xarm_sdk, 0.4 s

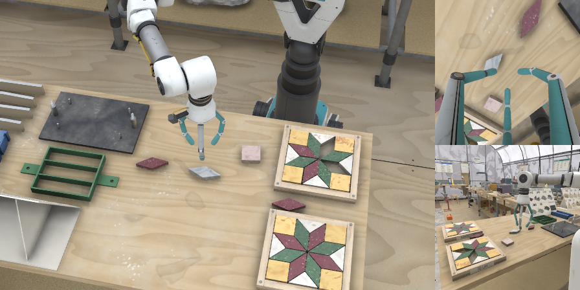R 622 -147 69, 0 0 -100, -95 -33 0, 56, tips 0 -35 200, 29 17 199, -30 17 199. Base. Camera 1601 257 1446, -57 -21 -79, -34 94 -1
arm.set_servo_cartesian([621.6, -146.8, 69.0, 180.0, 0.2, -71.0])
arm.set_gripper_position(271)
arm.move_thumb(0.0, -34.7, 199.6)
arm.move_index(29.3, 17.2, 199.5)
arm.move_middle(-29.6, 17.1, 199.4)
base.move(0.0, 0.0, 0.0)

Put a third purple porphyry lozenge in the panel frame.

arm.set_servo_cartesian([670.5, -249.2, 62.8, 180.3, 0.0, -67.9])
arm.set_gripper_position(273)
arm.move_thumb(0.0, -34.9, 199.6)
arm.move_index(29.5, 17.5, 199.5)
arm.move_middle(-29.7, 17.0, 199.9)
